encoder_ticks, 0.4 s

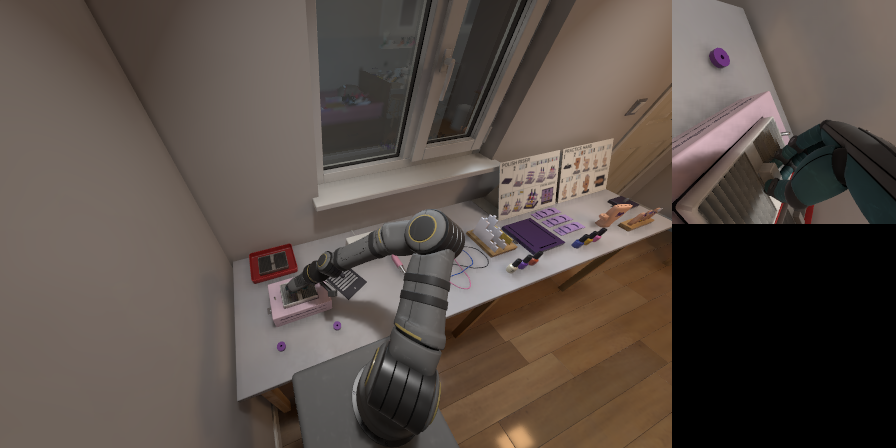R joints 47 55 53 123 6 4 -118, 449 124 102, 40 0 -92, 0 100 0, 7, tips 13 29 104, 20 49 105, 5 49 105. Torso joints 583. Base. Camera 17 131 819, 68 -24 -70, -33 -94 0
2584,2676,2651,3442,2111,2099,701,7,13,29,104,20,49,105,5,49,105,583,0,0,2048

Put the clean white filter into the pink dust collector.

2579,2692,2642,3438,2105,2090,695,0,15,48,97,19,40,102,5,42,102,583,0,0,2048
